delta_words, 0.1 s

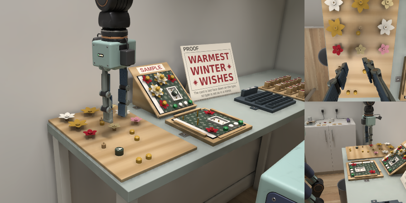R -84 282 704, 1 100 0, 57 0 82, 44. Base. Camera 363, 1 34 94, 100 -4 0

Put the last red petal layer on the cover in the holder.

R left 44 down 10 near 6 cw 13 tipleft 1 open 1
